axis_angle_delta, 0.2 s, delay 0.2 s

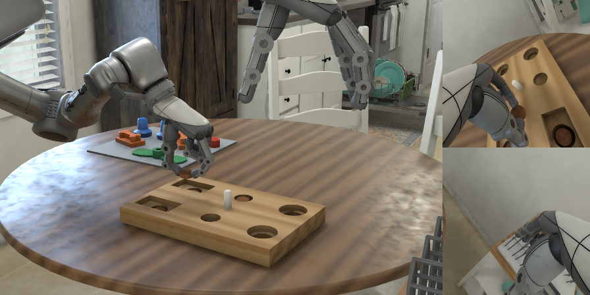R 562 -412 329, -1 0 -100, 87 -50 -1, 104, tips 9 -10 133, 25 112 135, 7 113 135, -11 113 131. L 568 27 83, -1 1 -100, -72 69 1, 11, tips 16 -31 122, 18 -67 123, 7 -49 68, -11 -46 60. Base. Camera 242 -993 470, 34 89 -30, 93 -36 -1

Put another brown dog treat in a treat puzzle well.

right position: 0.0 0.0 0.0; thumb: 0.0 0.0 0.0
left position: 1.2 -8.6 -1.5; rotation: -0.63 -0.78 -0.02 0.5; gripper: 0.0; thumb: 0.0 -0.7 -0.2; index: 0.1 0.6 -0.2; middle: 0.0 0.1 0.0; ring: 0.0 0.0 0.0
base: 0.0 0.0 0.0
